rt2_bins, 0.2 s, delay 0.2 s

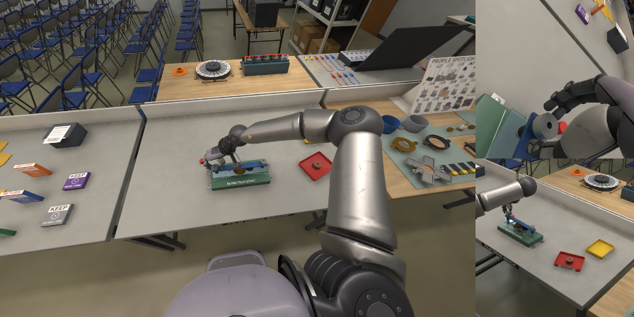R 475 32 903, 0 -1 -100, 20 98 -1, 34, tips 12 16 104, 20 63 105, 5 62 105, -8 33 53. Base. Head -8 55. Camera 122 -11 1451, 57 -8 -82, -14 -99 0

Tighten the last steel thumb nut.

0 128 128 128 128 127 211 146 128 128 128 128 128 128 128 128 128 128 128 128 128 128 128 128 128
